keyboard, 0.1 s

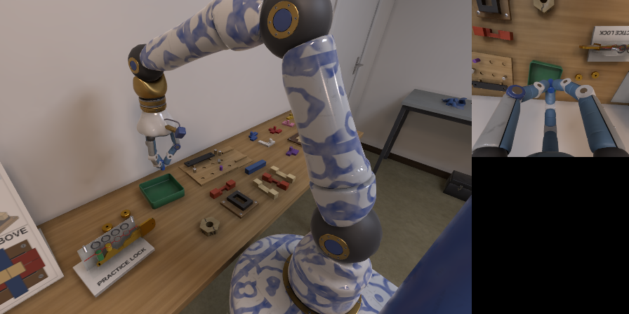R -182 361 532, 1 100 0, -92 1 -38, 7, tips 0 -10 147, 11 6 147, -10 6 147. Base. Camera 529, 3 54 84, 100 -5 0

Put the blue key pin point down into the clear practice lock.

> a10 r1 s21 x7
